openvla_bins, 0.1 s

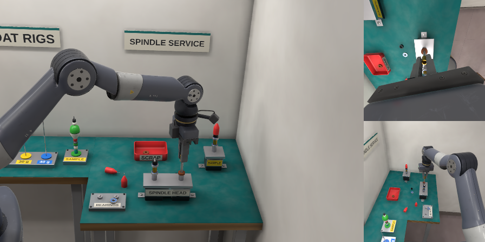R 3 109 1418, -6 88 47, 32 47 -82, 13. Base. Camera 921, 6 -88 -48

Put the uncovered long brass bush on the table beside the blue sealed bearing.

122 121 131 128 128 128 1 128 128 128
